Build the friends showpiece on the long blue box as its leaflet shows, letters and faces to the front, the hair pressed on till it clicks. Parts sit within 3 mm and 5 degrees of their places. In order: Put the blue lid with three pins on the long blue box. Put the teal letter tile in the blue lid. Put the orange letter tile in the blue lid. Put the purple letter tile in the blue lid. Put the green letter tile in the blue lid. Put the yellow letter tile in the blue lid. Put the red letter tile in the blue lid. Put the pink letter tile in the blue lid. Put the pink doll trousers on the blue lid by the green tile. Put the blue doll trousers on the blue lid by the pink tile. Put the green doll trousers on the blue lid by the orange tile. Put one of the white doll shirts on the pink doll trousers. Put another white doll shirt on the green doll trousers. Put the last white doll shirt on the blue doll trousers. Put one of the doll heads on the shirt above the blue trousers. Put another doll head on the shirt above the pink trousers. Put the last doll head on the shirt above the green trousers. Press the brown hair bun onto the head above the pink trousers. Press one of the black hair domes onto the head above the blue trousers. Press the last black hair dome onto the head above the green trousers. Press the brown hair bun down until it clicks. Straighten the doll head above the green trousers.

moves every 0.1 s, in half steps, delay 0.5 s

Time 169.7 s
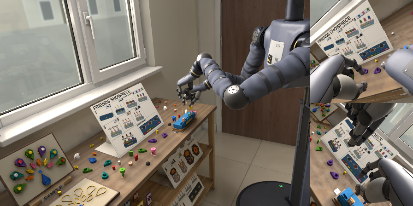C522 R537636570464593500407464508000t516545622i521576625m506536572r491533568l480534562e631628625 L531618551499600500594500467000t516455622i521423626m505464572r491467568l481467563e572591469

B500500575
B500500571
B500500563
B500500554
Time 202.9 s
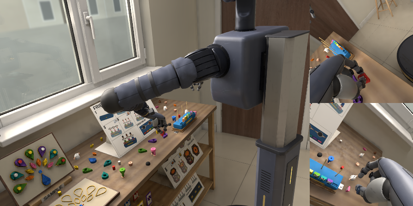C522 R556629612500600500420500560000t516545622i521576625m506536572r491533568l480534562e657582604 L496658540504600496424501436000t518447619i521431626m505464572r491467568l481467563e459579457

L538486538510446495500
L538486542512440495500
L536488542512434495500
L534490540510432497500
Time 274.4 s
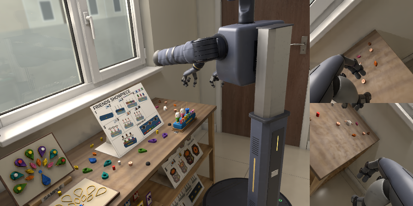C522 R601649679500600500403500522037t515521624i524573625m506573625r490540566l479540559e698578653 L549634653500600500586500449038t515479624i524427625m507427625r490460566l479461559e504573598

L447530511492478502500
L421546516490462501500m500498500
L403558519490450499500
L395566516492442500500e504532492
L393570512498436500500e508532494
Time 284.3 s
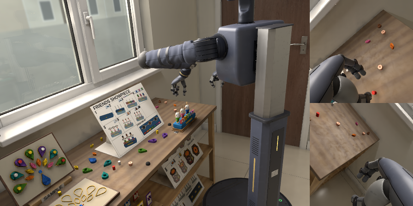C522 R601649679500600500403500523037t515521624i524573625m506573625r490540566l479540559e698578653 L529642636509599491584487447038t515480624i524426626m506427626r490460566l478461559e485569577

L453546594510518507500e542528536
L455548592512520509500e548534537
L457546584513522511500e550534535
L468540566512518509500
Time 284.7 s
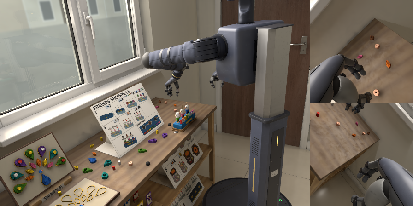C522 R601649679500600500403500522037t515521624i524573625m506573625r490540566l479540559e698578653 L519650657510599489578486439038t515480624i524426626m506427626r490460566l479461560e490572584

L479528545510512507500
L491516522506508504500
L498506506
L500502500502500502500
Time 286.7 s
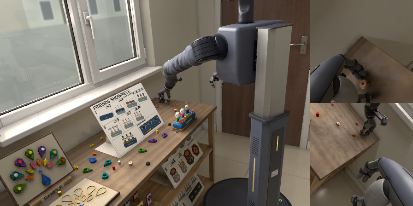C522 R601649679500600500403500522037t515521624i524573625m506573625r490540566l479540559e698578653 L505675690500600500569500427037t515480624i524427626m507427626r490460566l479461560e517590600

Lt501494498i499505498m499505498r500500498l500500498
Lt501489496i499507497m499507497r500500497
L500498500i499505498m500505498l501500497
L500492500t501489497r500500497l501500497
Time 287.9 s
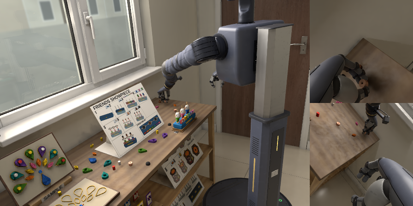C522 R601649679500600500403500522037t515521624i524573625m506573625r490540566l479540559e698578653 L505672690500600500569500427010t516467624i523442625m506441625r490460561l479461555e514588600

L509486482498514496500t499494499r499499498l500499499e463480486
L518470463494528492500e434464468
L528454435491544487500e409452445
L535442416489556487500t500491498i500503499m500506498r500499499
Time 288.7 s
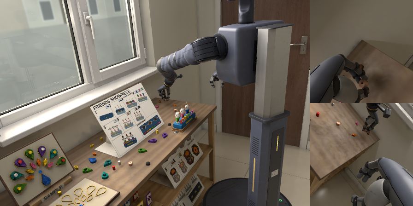C522 R601649679500600500403500522037t515521624i524573625m506573625r490540566l479540559e698578653 L507667686502600498561497421011t515467624i523442625m506440625r490458556l478459551e506583596

L534446394500566496500t500493498i499504499m500505498
L536450394504568496500t500494498
L538454394506568496500i499503499m500504498
L540458394508568496500t500495498
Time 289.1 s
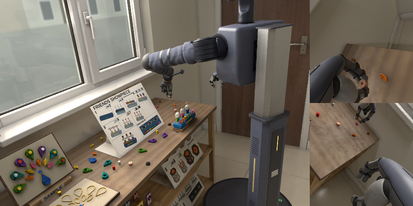C522 R601649679500600500403500522037t515521624i524573625m506573625r490540566l479540559e698578653 L514655667507599489522488403011t515467624i524442625m506441625r490457556l478459551e487572580

L546468390512568497500e480484419
L550478393516564497500t500492498
L549494403518550497500t500489497i499504498m500505498
L543508418516536495500
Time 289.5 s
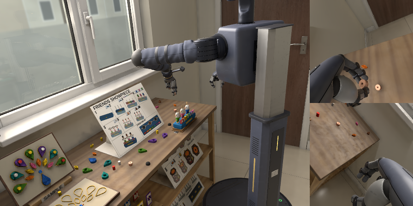C522 R601649679500600500403500522037t515521624i524573625m506573625r490540566l479540559e698578653 L521643645503599488474489404012t515468624i524442625m506441625r490457556l478459551e477563562

L527526447510520497500i499505498
L513538477504510498500m500506498
L504528494
hold
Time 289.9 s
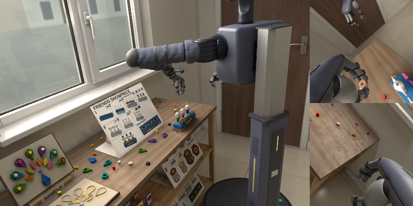C522 R601649679500600500403500522037t515521624i524573625m506573625r490540566l479540559e698578653 L531636623500600497432498427012t515468624i524442625m506441625r490457556l478459551e473560545

hold
hold
hold
L504506502498498500500
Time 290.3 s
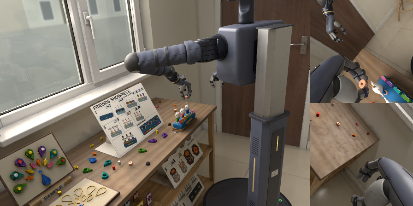C522 R601649679500600500403500522037t515521624i524573625m506573625r490540566l479540559e698578653 L537640611502600506420505440011t515468624i524442625m506441625r490457556l478459551e473563536

L506512502498496502500
L504518500498496502500
L500524500t501489497
L500530500e501504514
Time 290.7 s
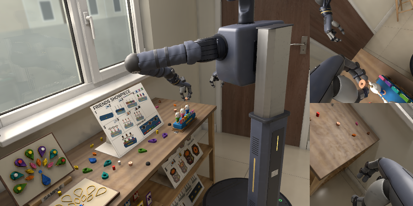C522 R601649679500600500403500522037t515521624i524573625m506573625r490540566l479540559e698578653 L537642611502600506420505440011t515468624i524442625m506441625r490457556l478459551e473564537

L500528500e501508510
L500518500e502508506
Le500504500
hold
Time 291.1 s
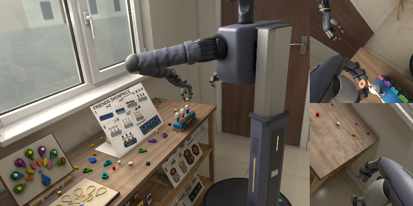C522 R601649679500600500403500522037t515521624i524573625m506573625r490540566l479540559e698578653 L538644611501600504421504439011t515468624i524442625m506441625r490457556l478459551e473565538

hold
Lt501492498i499504499m500505498
Lt500497499i500501499m500502499
Lt500501500i500499500m500499500
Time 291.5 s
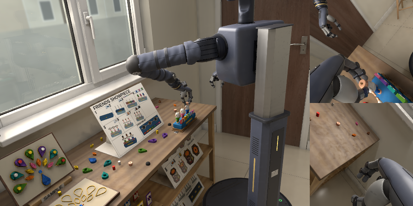C522 R601649679500600500403500522037t515521624i524573625m506573625r490540566l479540559e698578653 L538649611501600504421504439011t515467624i524442625m506441625r490457556l478459551e473567540

Lt500502500i500498500m500498500
Lt500503500i500496500m500496500
Lt500504500i500496500m500496500
Lt500507500i500492500m500491500r500502503l500501501
Lt500504501m500493500r500503504l501502505
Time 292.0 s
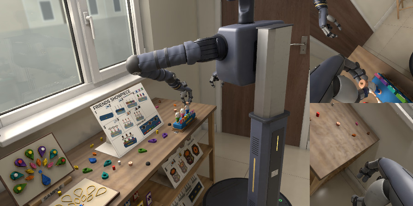C522 R601649679500600500403500522037t515521624i524573625m506573625r490540566l479540559e698578653 L538649611501600505421504439012t515468624i524442625m506441625r490457556l478459551e473566540

Li499495501m500496500r500502507l500501504
Lm500499500l500501503
L500494500r500501503l500500502
L500476500r500500502
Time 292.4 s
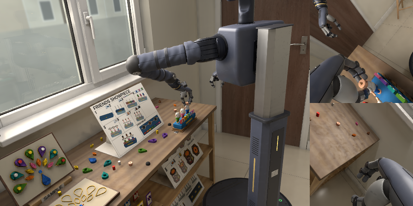C522 R601649679500600500403500522037t515521624i524573625m506573625r490540566l479540559e698578653 L538650611501600504421504439019t515471624i525438625m506437625r490457556l478459551e473567540

L500456504502500498500r500500502l501500502
L499456524507496490500r500500502
L499472550511494481500r500500502l500500502
L500504578520490471500l500500502
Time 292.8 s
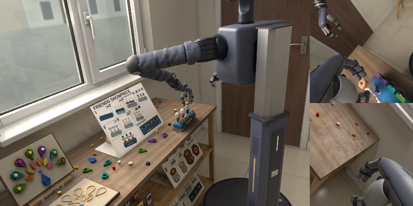C522 R601649679500600500403500522037t515521624i524573625m506573625r490540566l479540559e698578653 L538650611501600504421504439029t515475625i524431626m506431625r490460562l478460555e473567540

L501536596524486467500
L501562596524482469500
L503574586523482475500t500501500
L504568564519486481500
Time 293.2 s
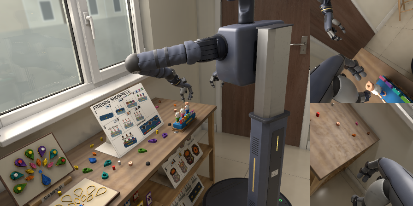C522 R601649679500600500403500522037t515521624i524573625m506573625r490540566l479540559e698578653 L538642613504600507422507438029t515475625i524431626m506431625r490460565l479460558e473564538

L506554544515488487500
L503530524510492495500
L502512508
hold
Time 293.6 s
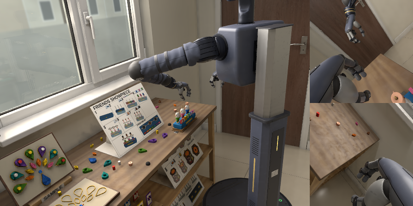C522 R601649679500600500403500522037t515521624i524573625m506573625r490540566l479540559e698578653 L539648633524594523432533434029t515475625i524431626m506431625r490460566l478461559e476578544

hold
hold
B500500506
B500500517
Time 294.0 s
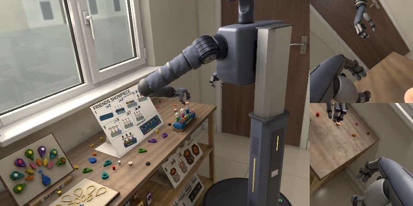C522 R601649679500600500403500522037t515521624i524573625m506573625r490540566l479540559e698578653 L540659644531588535442547433030t515476625i524431626m506431625r490460566l478461559e484597544

B500500531
R496500498 B500500544
L496500498 B500500555
B500500564
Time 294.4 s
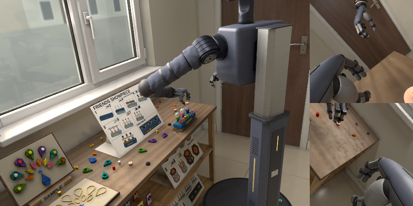C522 R601649679500600500403500522037t515521624i524573625m506573625r490540566l479540559e698578653 L539659644530588536442547433030t515476625i524431626m506431625r490460566l478461559e484598544

R498498500 B500500570
L500500498 B500500575
B500500577
B500500576
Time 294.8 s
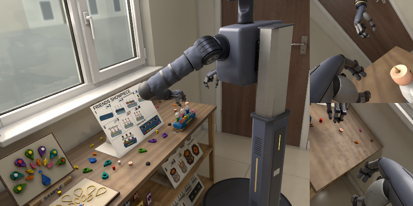C522 R587649677500600500401500512037t515521624i524573625m506573625r490540566l479540559e689578660 L530659636527588538449547428030t515476625i524431626m506431625r490460566l478461559e485598533

B500500572
B500500567
B500500560
B500500550
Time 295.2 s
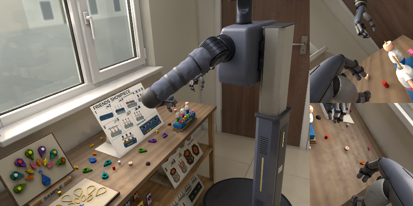C522 R560649669500600500400500491037t515521624i524573625m506573625r490540566l479540559e664578673 L512659616518588543466547419030t515476625i524431626m506431625r490460566l478461559e490598507

R502500500 B500500538
L502500502 B500500525
R504500502 B500500511
R504500504 L502500504
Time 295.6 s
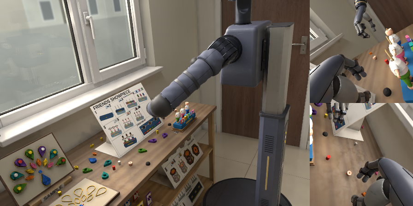C522 R535649655500600500404500470037t515521624i524573625m506573625r490540566l479540559e635578681 L500659593509588546483547413030t515476625i524431626m506431625r490460566l478461559e501598481

hold
hold
hold
hold
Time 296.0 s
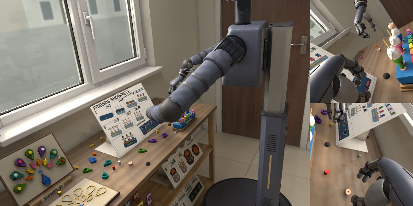C522 R524649646500600500408500461037t515521624i524573625m506573625r490540566l479540559e618578683 L495659581504588547492547412030t515476625i524431626m506431625r490460566l478461559e510598468

R496518504500504500500i500499500 L496496508500502500500t500503500i500496500m500497500
R489538511500508500500 L491492514
R485560517500512500500 L493494512m500497500
R483568519500514500500
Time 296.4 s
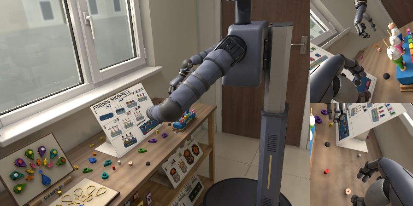C522 R525649647500600500408500461037t515521624i524573625m506573625r490540566l479540559e618578683 L496659582504588547492547412030t515476625i524431626m506431625r490460566l478461559e510598468

R485560513502510500500
R489542509502508500500
R494522506
hold
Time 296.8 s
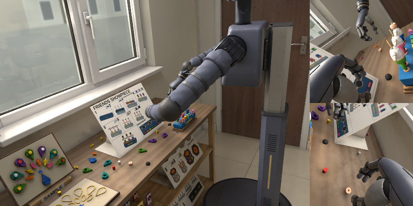C522 R523654648500600500406500465037t515521624i524573625m506573625r490540566l479540559e617580682 L494658583504588547492547412036t514478625i524428626m506428625r490460566l478461559e509598470

hold
hold
hold
R500518492
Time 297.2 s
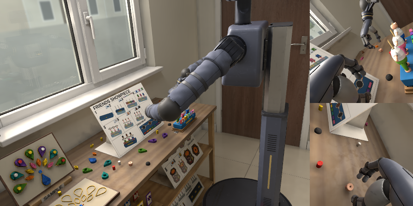C522 R520665651501600500404501472037t515521624i524573625m506573625r490540566l479540559e614586680 L494658584504588547491547412037t514479625i524427626m506427625r490460566l478461559e509598470

R499538484
R499546488
R500540496
R502524500
R500508500500500502500
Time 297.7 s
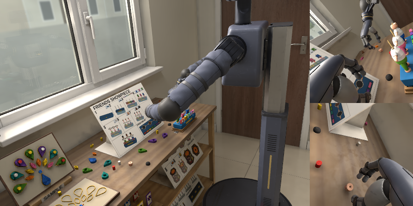C522 R520666651500600500404500472037t515521624i524573625m506573625r490540566l479540559e613587679 L494658584504588547491547412037t514479625i524427626m506427625r490460566l478461559e509598470

hold
hold
Rt500504500i500497500m500496500
Rt500512500i500489500m500489500
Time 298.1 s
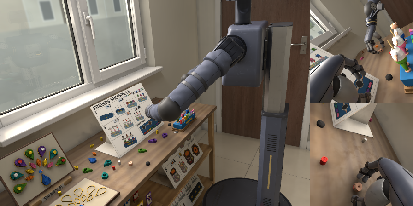C522 R520675649501600500404501472037t515521624i524573625m506573625r490540566l479540559e611591677 L494658584504588547491547412037t514479625i524427626m506427625r490460566l478461559e509598470

Ri500489500m500489500
Rt500501500i499500500m501500500
Rt500505498i499498499m500498499r500500499l500500499
Rt500503500i500497500m500497500r499500500l500499500
Rt500503500i500496500m500496500
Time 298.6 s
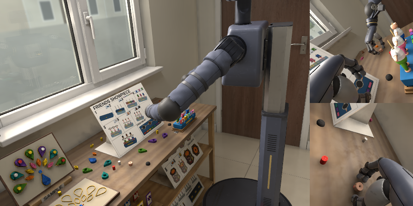C522 R520675649500600500404500472033t515523624i524571625m506571625r490540566l479540559e611592677 L494658584504588547491547412037t514479625i524427626m506427625r490460566l478461559e509598470

Rt500501501i500497501m500497501r500500501l500500501
Rt500501500i500501500m500500499
Rt500507498i499498499m500498499r500500498l500501498
Rt501511496i499496498m500496498r500500497l501500497
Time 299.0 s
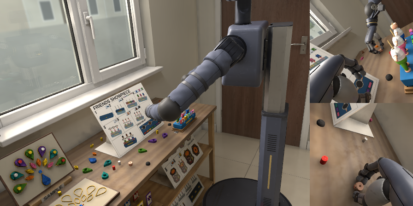C522 R520675649500600500404500472019t515531624i523565625m506565625r490540565l479539559e611592677 L494658584504588547491547412037t514479625i524427626m506427625r490460566l478461559e509598470

Rl501500497
R500498498t501510497i499494498m500494498r500500497l501501497
R500490498r500500497l501500498
R500482500l500500498
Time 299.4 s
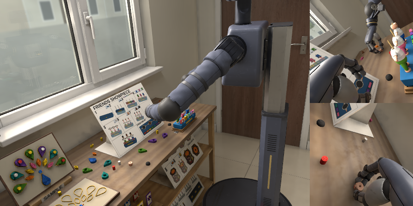C522 R520675649500600500404500472015t515532624i524562626m506562625r490540566l479539560e611592677 L494658584504588547491547412037t514479625i524427626m506427625r490460566l478461559e509598470

R500476500r500500497l500500498
R500476500
R500484500r500501497l500501498
hold
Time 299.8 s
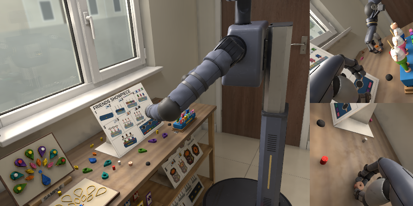C522 R520675649500600500404500472012t516535623i523562625m506561625r490540562l479540556e611592677 L494658584504588547491547412037t514479625i524427626m506427625r490460566l478461559e509598470

hold
R501484482500496500500r500501498l500501498
R502464462500492500500e498486506
R503444438500488500500e496482508
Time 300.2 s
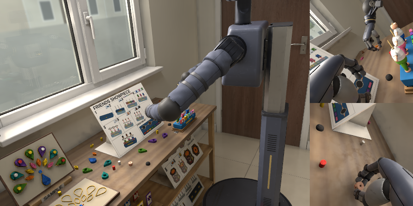C522 R520670649500600500404500472012t515534623i523561625m506561625r490540559l479540554e612590678 L494658584504588547491547412037t514479625i524427626m506427625r490460566l478461559e509598470

R506432422502484500500r499502499e492484506
R507428414500482500500e488486503
R509430412500482502500
R513434409498482502500 L500500500
